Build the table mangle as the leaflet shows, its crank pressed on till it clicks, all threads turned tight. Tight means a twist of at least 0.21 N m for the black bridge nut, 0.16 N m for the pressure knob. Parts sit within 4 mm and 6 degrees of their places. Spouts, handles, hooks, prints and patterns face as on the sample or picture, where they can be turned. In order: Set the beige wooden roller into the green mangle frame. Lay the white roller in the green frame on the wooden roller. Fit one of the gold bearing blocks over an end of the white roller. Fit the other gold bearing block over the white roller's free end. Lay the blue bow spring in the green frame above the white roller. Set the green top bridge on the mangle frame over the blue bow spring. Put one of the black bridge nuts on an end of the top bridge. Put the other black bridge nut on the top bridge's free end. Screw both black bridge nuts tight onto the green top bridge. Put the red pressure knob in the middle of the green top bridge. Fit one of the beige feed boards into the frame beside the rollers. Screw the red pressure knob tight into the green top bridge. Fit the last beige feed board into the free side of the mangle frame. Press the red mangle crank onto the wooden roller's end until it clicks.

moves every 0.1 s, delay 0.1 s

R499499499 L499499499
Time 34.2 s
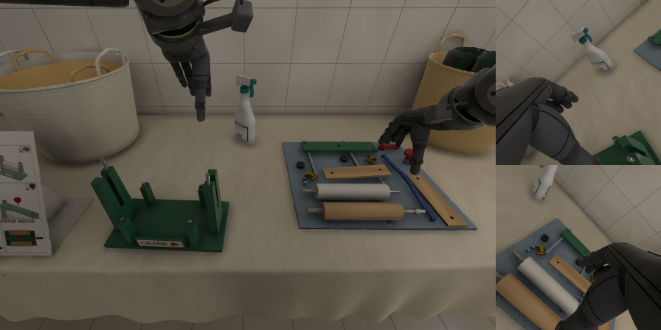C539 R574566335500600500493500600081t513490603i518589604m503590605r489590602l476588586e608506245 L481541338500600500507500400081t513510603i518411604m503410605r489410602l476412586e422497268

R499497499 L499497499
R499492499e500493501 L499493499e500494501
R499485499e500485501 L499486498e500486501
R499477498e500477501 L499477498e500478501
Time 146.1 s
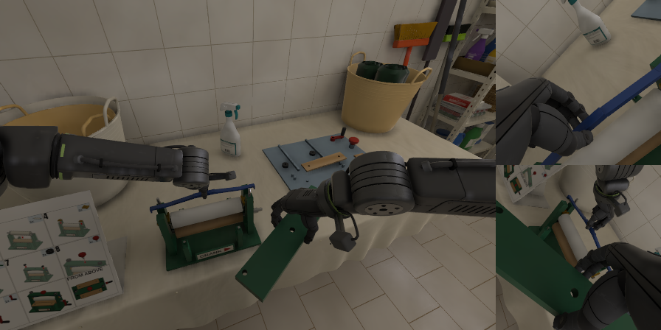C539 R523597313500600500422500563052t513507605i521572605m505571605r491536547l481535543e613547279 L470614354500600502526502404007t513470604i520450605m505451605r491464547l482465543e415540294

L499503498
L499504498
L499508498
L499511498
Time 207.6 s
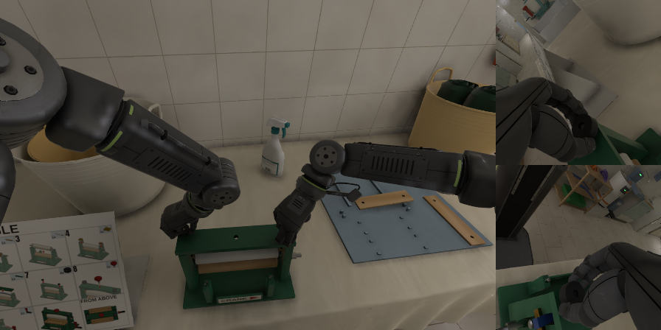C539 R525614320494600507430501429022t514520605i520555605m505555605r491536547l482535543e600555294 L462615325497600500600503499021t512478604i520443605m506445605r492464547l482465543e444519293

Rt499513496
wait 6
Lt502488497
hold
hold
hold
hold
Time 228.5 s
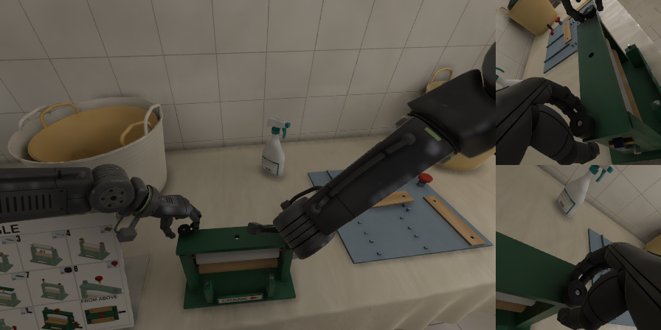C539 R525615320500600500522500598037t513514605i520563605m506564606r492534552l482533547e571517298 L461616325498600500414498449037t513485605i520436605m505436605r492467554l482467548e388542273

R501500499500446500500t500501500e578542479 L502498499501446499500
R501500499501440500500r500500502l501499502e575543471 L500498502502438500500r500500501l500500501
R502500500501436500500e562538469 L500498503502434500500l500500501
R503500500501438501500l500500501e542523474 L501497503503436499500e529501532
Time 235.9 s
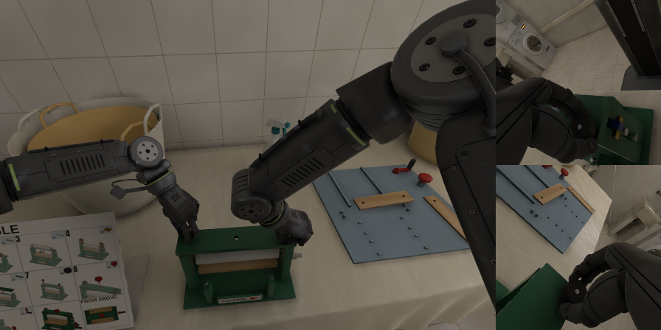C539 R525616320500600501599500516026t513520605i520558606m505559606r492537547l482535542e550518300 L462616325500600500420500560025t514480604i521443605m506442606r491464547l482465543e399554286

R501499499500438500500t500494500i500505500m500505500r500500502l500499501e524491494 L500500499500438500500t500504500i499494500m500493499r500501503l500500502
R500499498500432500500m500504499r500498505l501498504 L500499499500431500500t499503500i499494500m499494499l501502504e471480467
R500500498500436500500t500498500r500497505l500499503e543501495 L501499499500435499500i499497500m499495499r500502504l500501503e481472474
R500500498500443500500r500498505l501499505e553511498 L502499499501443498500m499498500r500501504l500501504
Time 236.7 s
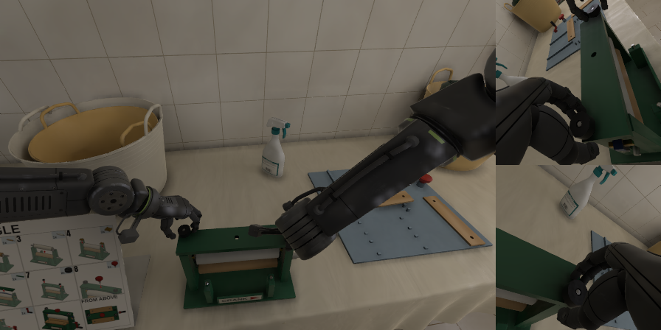C539 R525616320500600499519501598037t513515605i520564606m505564605r492534554l482533549e575520298 L462616325499600500416499446036t513485604i520437605m505435605r492466554l482467549e389539273

R501499499500449501500e571539476 L501499500501448499500
R501499500500441500500e567540470 L500498502502439500500
R502500500500437500500e554532470 L500498502502435500500
R502500501501438501500e530512478 L501498502503436500500
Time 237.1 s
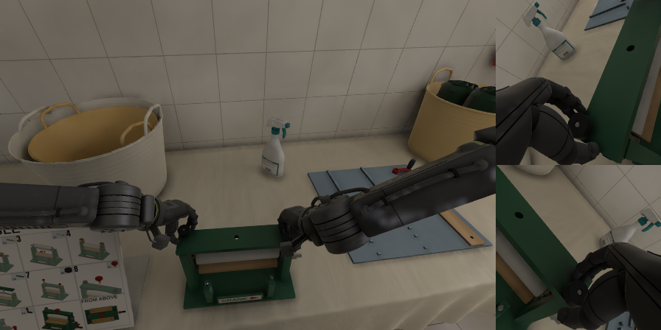C539 R525616320501600499462502593037t513515605i520564606m505564605r492534555l482533550e597531291 L462616324499600498458498409036t513485604i520436605m505436605r492466555l482468550e390541275

R502500500500442502500e504485489 L501498501502441500500e540494535
R501499501501451502500e493482498 L500499500501450501500i500501500e544482532
R499499503501459502500i501498500e500503501 L499498500501457501500e545474527
R498499504501464502500 L499499499500462501500e545475522
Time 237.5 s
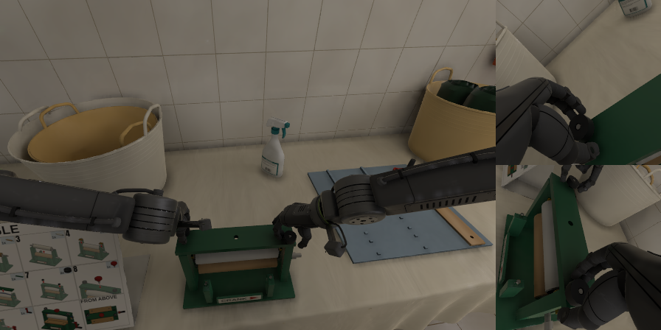C539 R525616319502600499412502548037t513515605i519565606m505564605r492534555l482533550e603531286 L462616325501600499525499403036t513485604i520436605m505436605r492466555l482468550e400541285

R499499501500464502500e515547503 L500498499500462501500e546472518
R500499499500454501500 L500499499500454501500e557467517
R501499498500442501500 L499499499499442501500e570465515
R500498499500432501500 L499499499499433502500e576466511
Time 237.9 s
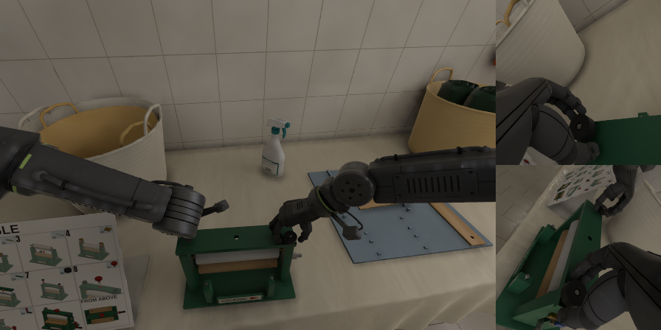C539 R525616321501600500400501507036t513515605i520563606m505564605r492534555l482533550e606542287 L462616325501600500565499424036t513485604i520437605m505436605r492466555l482468550e415531292

R499498499499430501500i500501500 L499498500500431501500e570475507
R498498499499448502500 L501497500501448501500
R497498498499470501500 L501498499501470500500
R498499498 L500498498500488500500
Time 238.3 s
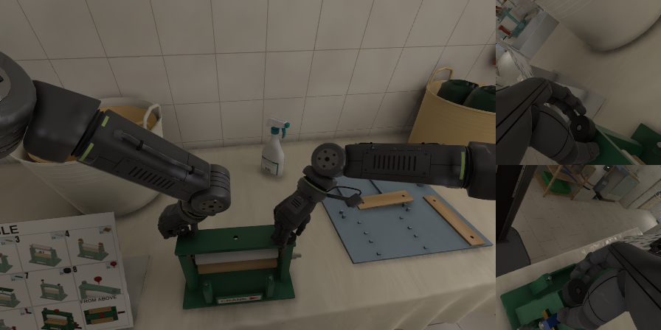C539 R525616320500600500421500439036t513515605i520564606m505564605r492534555l482533550e598550295 L461616325500600500599500485036t513485604i520437605m505436605r492466555l482468550e436522294

L500499497
hold
hold
hold
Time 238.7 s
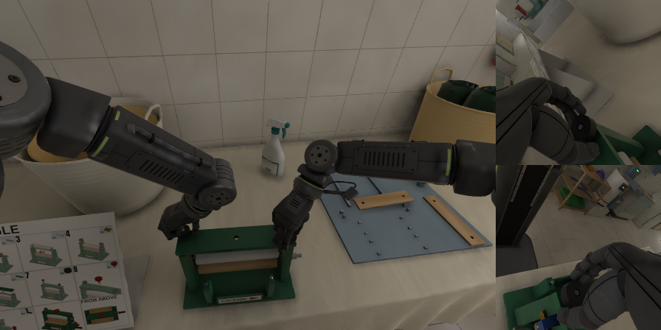C539 R525616320500600500428500431037t513515605i520564606m505564605r492534555l482533550e596550297 L462616325500600500600500496036t513485604i520437605m505436605r492466555l482468550e438522295

hold
hold
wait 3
Rt500505500i500495500m500495500 Lt500496500i500504500m500504500
R499499499501501500500i500494500 L499499499500501500500t500495500i500505500
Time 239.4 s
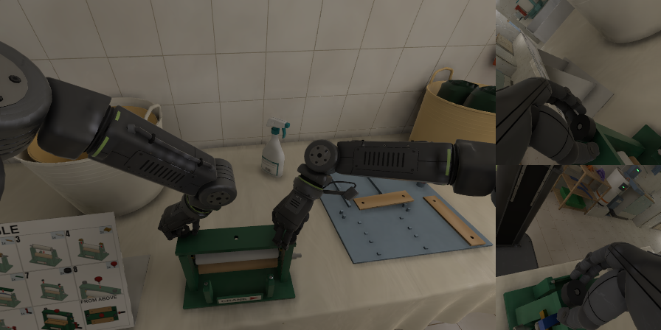C539 R525616320500600500428500431037t513515605i520564606m505564605r492534555l482533550e596550297 L462616325500600500600500496036t513485604i520437605m505436605r492466555l482468550e438522294

R499499499501502500500t500505500i500494500m500495500 Li500505500m500504500
Rt500505500i500494500m500495500 L499499499500502500500t500496500i500505500m500504500
R500500499500502500500t500505500i500494500m500495500 L499500499500502500500t500501500i500505500m500504500
R500500499500506500500t499500500i499499500m500497500 L499500499500506500500i500503500m500504500e502498499
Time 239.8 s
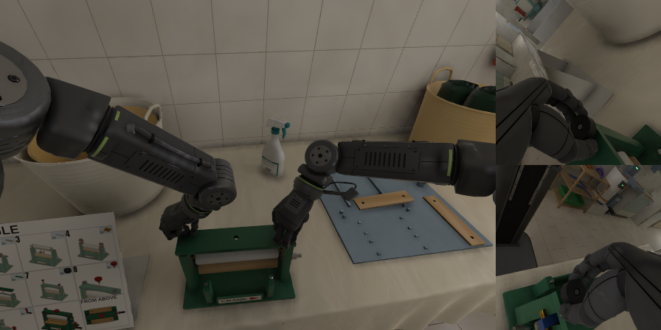C539 R525616320500600501427500432025t513520605i520558606m505558605r492534555l482533550e597550296 L462616325500600500600500495026t513481604i520442605m505441605r492466555l482468550e438522294

R500500499500524500500t500506499i499496499m500497499 L499500499500524500500i500499500m500504500
R500500499500546500500t501512497i499493498m500495498r500500498l500500498 L500500499500546500500i500499500m500502500
R500500499500562500500t502517495i499491497m500493497l501500498 L500499499500562500500t500494499i499504499e471491489
R500500499500569500500t502515495r500500497 L501499499500569500500t501488497i499507498m500503498r500500498l500500498
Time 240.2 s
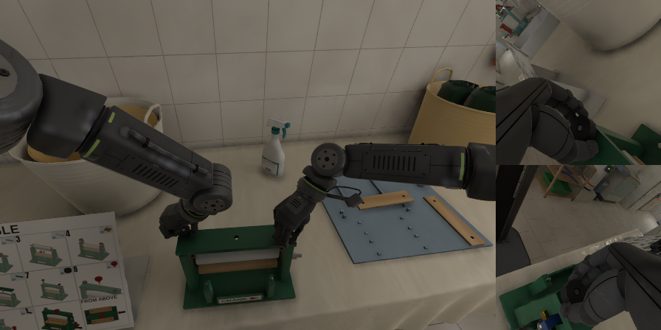C539 R525616320501600501413501450023t513521605i520557606m505557606r492534555l482533549e601550293 L462616325500600500596500472026t513482604i520443606m505445605r492466555l482468550e437520293

R500500499500565501500t502514496m500492497l501501498 L501499499500565499500t501484496i499509497m500506497e447505487
R499499498500559502500t502513496r500500498e510477484 L501500498500559499500t501486497i499509498r500500497l501500498e438517486
R499499497500554502500r500500498l500500498e510497489 L501499499500554499500l501500498e429530483
R499500497500556502500e510519494 L501499499501556499500i499510498r500500498e424540476
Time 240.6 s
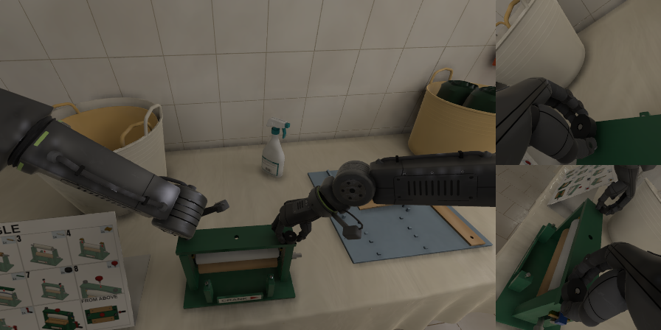C539 R526616321502600500402502522022t513523604i521557605m506558605r492534552l483534547e608543286 L462616325500600499552499415022t513479604i520444605m505445605r492467553l482468548e422520289

R499500498501561501500r500500498l500500498 L501499499501560499500r500500498l500500498e424547469
R500499500502567501500 L500499498501565500500r500500498l500500498e430548463
R500499500503570501500r500500498l500501498e475514528 L500500497501568500500e446541465
R500498500503565502500e465503534 L499500498501564499500m500507498r500500498l500499498e467521473
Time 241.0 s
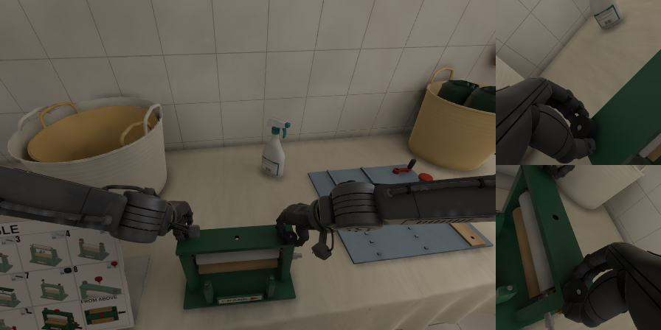C539 R525616320502600498437502577022t511523604i521556605m506558605r492534550l482533545e610548285 L462616325500600498487498401022t511479604i521444606m505444605r492467551l483468546e398533280

R500498499502556501500e457489535 L500500498501556498500
R499499499501549500500t503514496r500501499l500501499e448470534 L500500499501548498500e498494496
R500499499500547499500e435450530 L500500500501545499500t504489497i498510497r500499499l500499499e496513500
R500499499501548499500e426440524 L500500500500546499500e491537502
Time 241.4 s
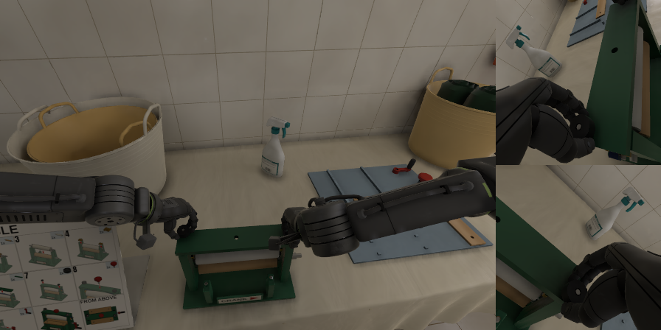C539 R525616320499600499499501600022t512522604i521556605m506557605r492534548l482534543e597546295 L462616325499600499428499431022t511478604i521444606m504444605r492467549l482467544e390536273

R500498499501550498500e423443516 L499500499500549499500
R501499499500556498500t504514496r499501499e422452509 L499500498499555498500
R501499499500563498500e420458502 L500500497499563498500t500487497m500505498r500499499l500499499
R501499499500569498500e420463495 L500500497498569498500
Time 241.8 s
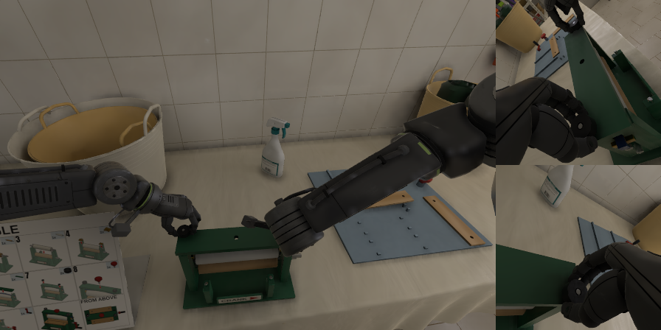C539 R525616320499600500552501585022t512522604i521556605m506557605r492535548l482535543e574528302 L462616326498600501402498478022t515478604i520443606m504445605r492466548l482466543e388548275

R500498499500572499500e435477494 L500500497498572499500
R499498499500557499500e456489496 L501499498498557499500
R499498499500535500500 L501499498499535499500t502490497m501509497r499499499
Li498513496
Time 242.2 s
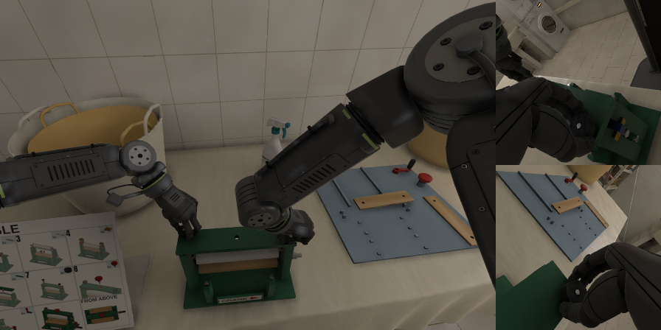C539 R525616320500600500597500526022t514521604i521555605m506556605r491535547l482535543e553519301 L462616325500600501414499551022t512477604i520442606m504443605r492465547l482465542e397554285

hold
hold
Li499511497m500506497
hold
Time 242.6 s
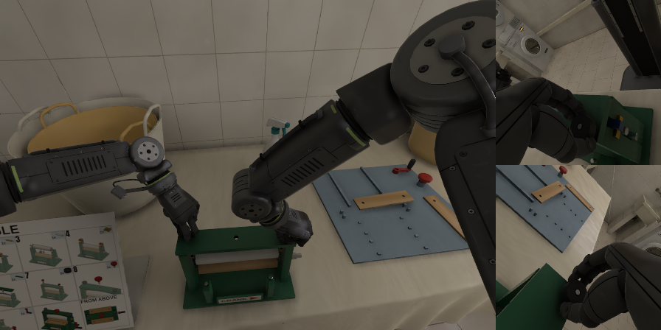C539 R525616320500600500599500513022t513521604i521555605m506556605r491535547l482535543e550519301 L462616325501600501422500562022t513479604i520444605m505445605r491464547l482465542e399555287

hold
R499498499
hold
hold
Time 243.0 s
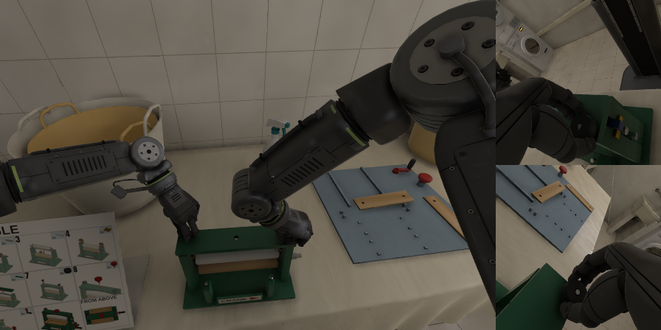C539 R525616320500600500599500513022t513521604i521555605m506557605r491535547l482535543e550519301 L462616325501600501422500562022t513478604i521444605m505444604r491464547l482465542e399555287

R499498499
hold
hold
L499499499500500500500
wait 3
Rt502511498i499495499m499495498 L499499498499499501500t502492498i498508498m500505499
R499498499501499500500t501503500i500499500m500499500 Lt500498500i500502500m500501500
Rt500499500i500501500m500501500 L500499498t500501500i500499500m500499500
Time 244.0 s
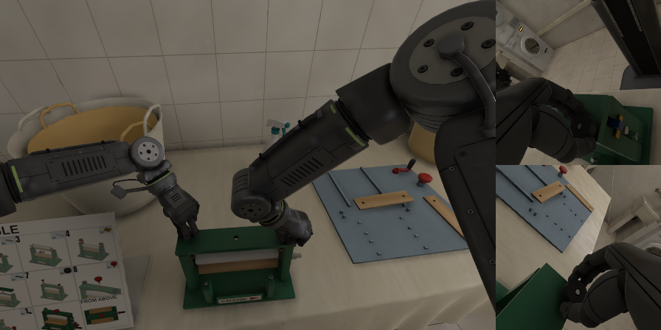C539 R525616320500600500599500513022t513522604i521556605m505557605r491535547l482535543e550519301 L462616325501600501422500562022t513478604i520443605m505444605r491464547l482465542e399555287

R500498499500495500500t500498500i500501500 L500499498499495500500t500501500i500499500
R500499499500477500500t500498500i500501500m500501500 L501500498499476500500t500502500i500499500m500499500
R500499499500455499500t500497500i500502500m500502500 L501500498499454501500t500503500i500498500m500498500e475495477
R500499498500438499500t500495500i500506500m500505500r500500501l500500501e522491494 L500499498500437501500t500505500i500494500m500495500r500500501l500500501
